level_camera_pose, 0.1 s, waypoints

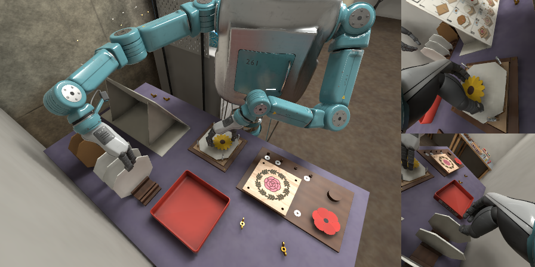R -237 479 300, -3 100 2, 80 3 -60, 18, tips 15 30 124, 21 63 126, 4 64 125. L 66 615 471, 0 100 0, 99 0 15, 72, tips 16 -1 124, 21 -89 125, 4 -89 125. Base. Camera 656, -3 77 64, 100 3 0
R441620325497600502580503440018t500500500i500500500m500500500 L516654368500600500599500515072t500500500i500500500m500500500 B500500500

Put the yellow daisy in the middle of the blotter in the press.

R441620325497600502580504440019i501501500 L516656368500600500599500515058t500496500i500502500m500502500 B500500501
